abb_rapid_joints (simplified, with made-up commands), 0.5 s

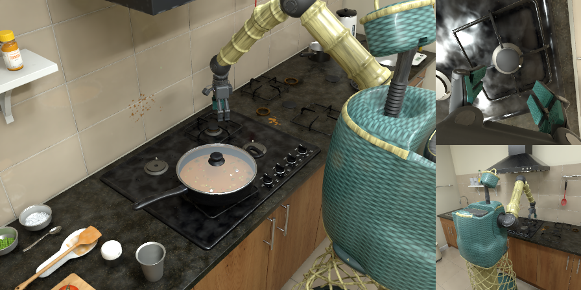R joints 135 -9 -2 94 12 -41 123, 804 -161 81, 0 0 -100, 80 -60 0, 90. Torso joints 630. Base. Camera -261 1117 1098, 53 -62 -58, -77 -64 -1
MoveAbsJ [134.7,-8.9,-2.3,94.0,11.9,-41.1,122.7], v10, fine, tool0;
g_MoveTo 90.5;
Set_torso [629.6];
Set_base [0.0,0.0,0.0];

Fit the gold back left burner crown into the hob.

MoveAbsJ [135.4,5.2,-3.0,100.1,-3.2,-35.3,97.4], v300, fine, tool0;
Set_base [-0.1,0.0,0.0];
